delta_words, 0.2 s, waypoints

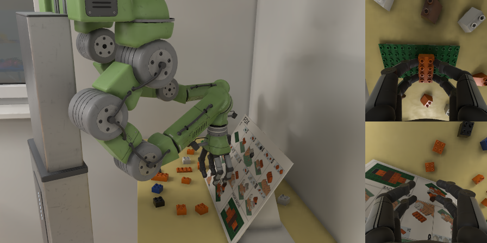R 108 525 976, 0 100 0, -50 0 87, 42, tips 18 -29 147, 18 29 147, -18 29 147, -18 -29 147. L 172 612 1479, 1 100 0, 28 0 -96, 25, tips 18 20 145, 18 -21 146, -18 -21 146, -18 20 146. Base. Camera 654, 0 33 94, 100 -1 0

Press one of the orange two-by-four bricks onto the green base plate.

R right 0 open 1t500499500i500500500m500500500r500500500 L right 1 down 3 tipaway 0 close 15t500472487i500540477m500540477r500460477
